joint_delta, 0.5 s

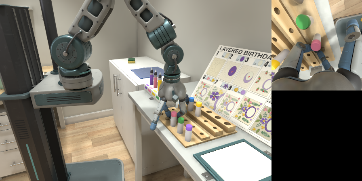R joints 75 -66 31 118 -5 27 -131, 466 -191 26, 8 6 -99, -56 83 0, 12, tips 0 -15 157, 114 0 146, 0 16 157, -114 0 146. Torso joints 592. Base. Camera 255 -813 406, 9 92 -38, 99 -11 -3

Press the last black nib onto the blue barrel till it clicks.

R497504425500496574506488t500505497i486500508m500491495r514500508 B500500500
